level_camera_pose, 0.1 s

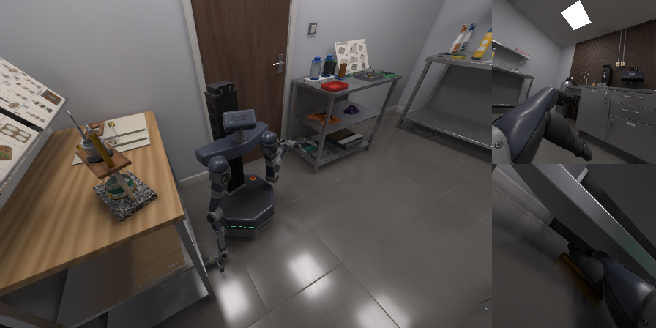R -419 1406 552, -55 80 -25, -73 -60 -32, 0, tips 64 95 80, 23 81 105, 5 86 112, -14 78 106, -32 69 91. L 429 835 1169, 39 26 -88, -73 67 -12, 96, tips 15 12 123, 21 -106 124, 4 -106 125, -13 -107 122, -28 -104 102. Base. Camera 1385, -3 62 78, 100 5 0
R395852388445580475427440468000t500500500i500500500m500500500r500500500l500500500 L607709542539526412427567488096t500500500i500500500m500500500r500500500l500500500 B500500500

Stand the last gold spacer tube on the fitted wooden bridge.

R398852388445580475427440467000m500496499
